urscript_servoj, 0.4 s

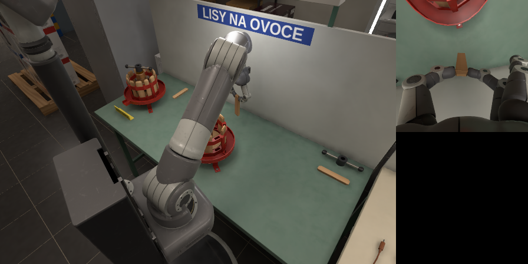R joints -14 43 28 76 -42 77 -65, 623 333 208, 1 1 -100, 6 100 1, 22, tips 0 -25 159, 30 110 169, 0 21 161, -30 109 168. Torso joints 724. Base. Camera -43 -370 926, 36 61 -70, 82 -57 -7
servoj([-0.2378, 0.7453, 0.4806, 1.3254, -0.7335, 1.3436, -1.1355])
rq_move(218)
set_thumb([0.000, -0.025, 0.159])
set_index([0.030, 0.110, 0.169])
set_middle([0.000, 0.021, 0.161])
set_ring([-0.030, 0.109, 0.168])
set_torso([0.724])
set_base([0.000, 0.000, 0.0000])

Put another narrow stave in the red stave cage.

servoj([-0.1274, 0.4656, 0.4821, 1.5767, -0.6137, 1.3616, -0.9815])
rq_move(242)
set_thumb([0.000, -0.022, 0.158])
set_index([0.030, 0.110, 0.168])
set_middle([0.000, 0.016, 0.159])
set_ring([-0.030, 0.109, 0.169])
set_base([0.000, 0.000, 0.0003])
